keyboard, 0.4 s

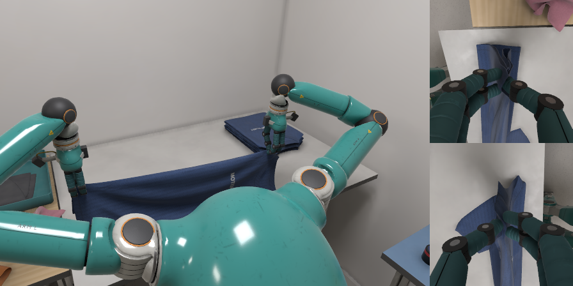R 208 523 923, -4 100 8, 41 9 -91, 0, tips 0 -6 146, 12 10 146, -12 12 147. L -357 521 665, -3 100 7, -42 -7 90, 0, tips 0 8 145, 12 -7 146, -12 -6 146. Base. Camera 1531, 1 48 88, 100 -3 0

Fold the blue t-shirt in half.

R> a10 f22 w23 k2 l1 L> a10 f22 w22 k2 l1
